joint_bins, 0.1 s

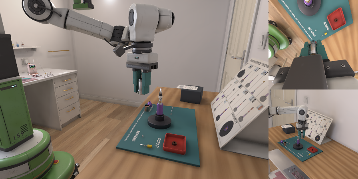R joints -35 70 79 89 -69 -100 -117, 826 -98 185, 0 0 -100, 92 -39 0, 25. Torso joints 481. Base. Camera 965 -584 340, -31 90 -29, 95 32 0

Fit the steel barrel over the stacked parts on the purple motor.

123 128 124 122 131 126 106 0 128 128 128 128
